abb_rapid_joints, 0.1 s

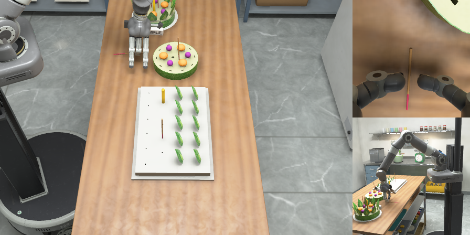R joints -16 48 -11 100 -1 49 93, 569 61 24, -16 -3 -99, -30 -95 7, 16, tips 0 -20 157, 30 123 159, 0 19 160, -30 122 159. Torso joints 868. Base. Camera 183 -1234 1293, 25 55 -80, 92 -40 1
MoveAbsJ [-15.6,48.0,-11.0,99.9,-1.2,49.4,92.9], vmax, fine, tool0;
g_MoveTo 15.6;
Set_thumb [0.0,-20.3,157.4];
Set_index [30.3,122.8,158.7];
Set_middle [0.0,18.5,160.3];
Set_ring [-30.3,122.3,159.2];
Set_torso [868.4];
Set_base [0.0,0.0,0.0];

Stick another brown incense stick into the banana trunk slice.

MoveAbsJ [-15.4,49.4,-10.8,99.7,-0.4,47.7,93.1], vmax, fine, tool0;
g_MoveTo 15.9;
Set_thumb [0.0,-21.1,157.5];
Set_index [30.3,125.3,156.3];
Set_middle [0.0,18.6,160.2];
Set_ring [-30.3,124.9,156.6];
